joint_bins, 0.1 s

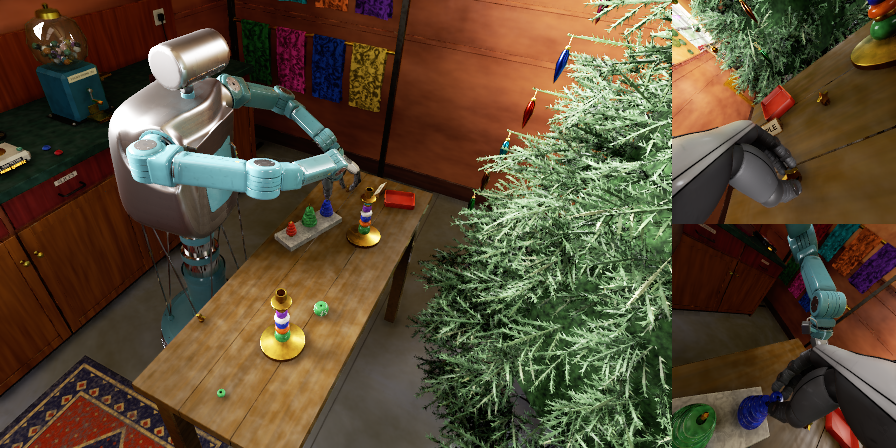R joints 95 -2 -104 63 123 -49 -50, 471 128 124, 0 0 -100, -18 98 0, 12, tips 15 33 125, 24 59 126, 6 60 125. L joints 48 61 -62 104 33 -58 59, 514 339 26, -1 0 -100, -99 -14 1, 15, tips 15 -30 124, 24 -59 126, 6 -61 125. Torso joints 321. Base. Camera 704 -1074 1010, -12 76 -64, 98 21 6

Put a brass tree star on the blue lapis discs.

126 128 128 127 127 129 127 0 128 128 128 128 128 128 128 128 128 128 128 128 128 128 128 128 18 128 128 128 128 129 128 128 129 128 128 128 128 128
